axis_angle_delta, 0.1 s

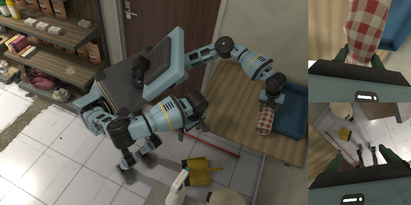R 471 29 229, 0 0 -100, 0 -100 0, 110. L 604 500 127, 16 7 -98, 90 39 17, 60. Base. Camera 819 -479 1137, -49 41 -77, 64 77 0

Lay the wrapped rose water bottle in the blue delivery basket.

right position: 0.0 0.0 0.0
left position: 0.0 0.0 0.4; rotation: 0.71 -0.70 0.04 0.3; gripper: 5.0
base: 0.0 0.0 0.0
